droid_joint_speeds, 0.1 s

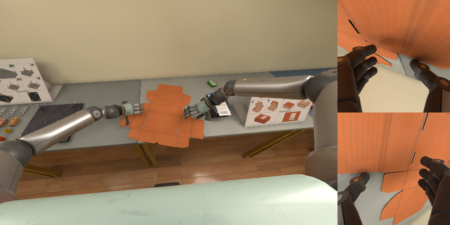R joints 88 45 -124 87 -30 18 44, 565 -196 44, 7 50 -87, -5 87 49, 90, tips 0 -54 145, 23 54 147, 0 54 147, -23 54 147. L joints 46 46 -74 85 -20 -14 2, 669 174 29, 60 -42 -68, 27 91 -33, 59, tips 0 39 145, 23 -38 147, 0 -38 147, -23 -38 147. Torso joints 876. Base. Head -5 54. Camera 127 -6 713, 58 -5 -81, -8 -100 0

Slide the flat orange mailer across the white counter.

[0.00, 0.04, 0.01, 0.12, 0.00, -0.09, 0.02, 0.24, 0.000, 0.000, 0.000, 0.000, 0.000, 0.000, 0.000, 0.000, 0.000, 0.000, 0.000, 0.000, -0.33, 0.47, 0.01, 0.68, 0.25, -0.18, -0.02, 0.49, 0.000, 0.000, 0.000, 0.000, 0.000, 0.000, 0.000, 0.000, 0.000, 0.000, 0.000, 0.000, 0.000, 0.000, 0.000, 0.00, 0.00, 0.00]
